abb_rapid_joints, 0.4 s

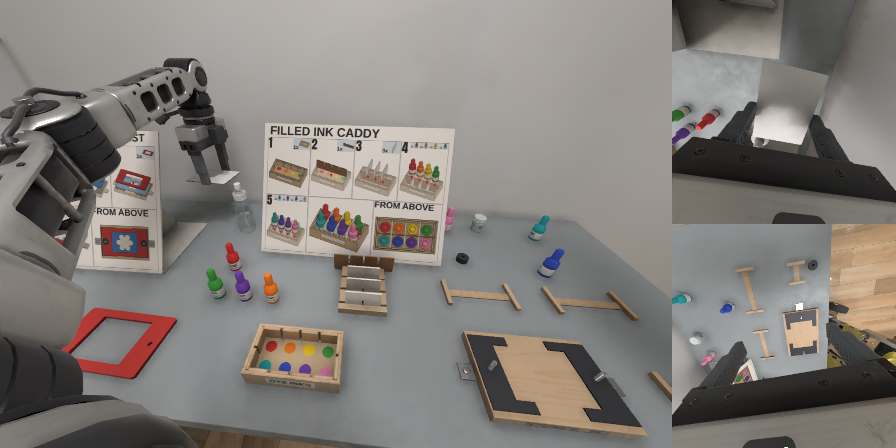R joints 136 33 -127 74 -52 94 -87, 493 -240 266, 0 0 -100, -89 -46 0, 110. L joints 107 59 -99 39 91 -100 -93, 473 583 150, 0 0 -100, 95 30 0, 73. Torso joints 328. Base. Head 29 35. Camera 117 42 398, 72 39 -58, 48 -88 0
T_ROB_R: MoveAbsJ [136.3,32.8,-126.5,74.0,-52.3,94.2,-87.4], vmax, fine, tool0;
T_ROB_R: g_MoveTo 110.0;
T_ROB_L: MoveAbsJ [106.9,58.9,-99.4,39.5,91.5,-100.2,-92.5], vmax, fine, tool0;
T_ROB_L: g_MoveTo 72.6;
Set_torso [328.1];
Set_base [0.0,0.0,0.0];
Set_head [28.7,35.4];

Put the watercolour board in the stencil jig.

T_ROB_R: MoveAbsJ [136.3,32.8,-126.5,74.0,-52.3,94.3,-87.4], vmax, fine, tool0;
T_ROB_L: MoveAbsJ [117.5,69.4,-100.1,69.0,93.3,-108.2,-73.2], vmax, fine, tool0;
T_ROB_L: g_MoveTo 62.6;
